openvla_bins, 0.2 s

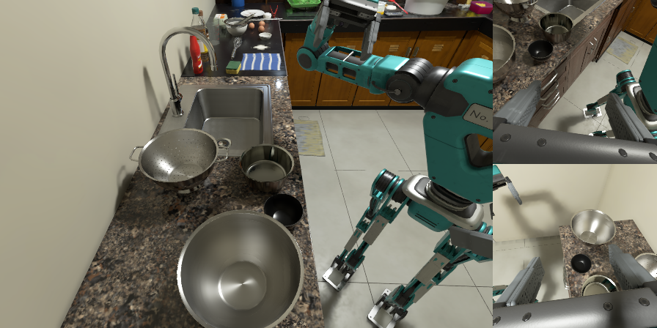R 199 -246 522, -24 96 -13, -97 -25 -6, 94. L 369 95 395, -35 -5 94, 90 -30 32, 94. Camera 639, -3 -70 -71

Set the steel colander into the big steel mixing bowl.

122 134 142 130 132 129 146 128 128 128 128 128 128 255
